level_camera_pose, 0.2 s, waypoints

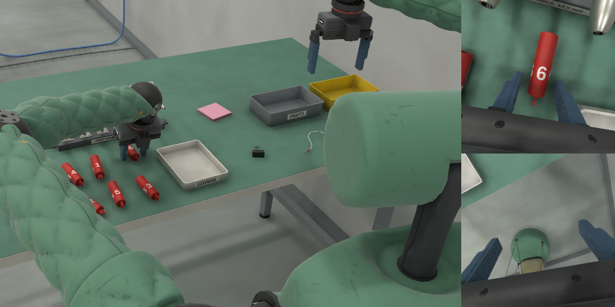R 284 552 1243, 0 100 0, 95 0 32, 110. L -185 893 1346, -17 94 29, 87 0 50, 46. Camera 911, 5 54 84, 100 -8 0
R571638561500600500595500532110 L454723586483594529587500550046

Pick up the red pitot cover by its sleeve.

L454723587483594529587500550006
